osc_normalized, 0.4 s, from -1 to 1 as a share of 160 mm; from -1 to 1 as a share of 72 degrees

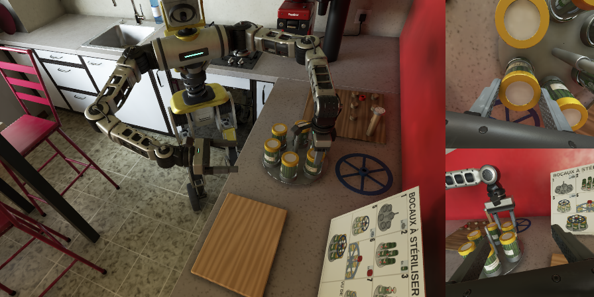R 573 9 1110, 26 96 -11, 96 -26 0, 95. L 575 304 1001, 0 0 -100, -93 38 0, 58. Base. Camera 1106 -112 1725, -68 12 -73, 27 96 -10

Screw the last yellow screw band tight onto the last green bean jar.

[0.000, 0.000, 0.000, 0.000, 0.000, 0.000, -0.73, 0.000, -0.001, -0.017, -0.001, -0.002, 0.000, -0.34, 0.000, 0.000, 0.000]
